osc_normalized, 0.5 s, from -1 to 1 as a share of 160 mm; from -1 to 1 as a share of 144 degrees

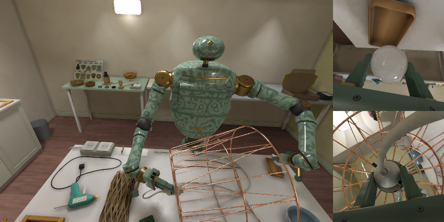R 572 -129 164, 36 93 -1, -24 8 -97, 38. L 255 487 101, -69 3 -72, -13 -99 8, 57. Base. Camera 988 -114 794, -86 -9 -51, -13 99 3

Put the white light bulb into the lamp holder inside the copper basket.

[0.000, 0.000, 0.000, 0.000, 0.000, 0.000, 1.00, -0.016, -0.177, 0.234, -0.085, -0.105, 0.031, 0.02, 0.000, 0.000, 0.000]
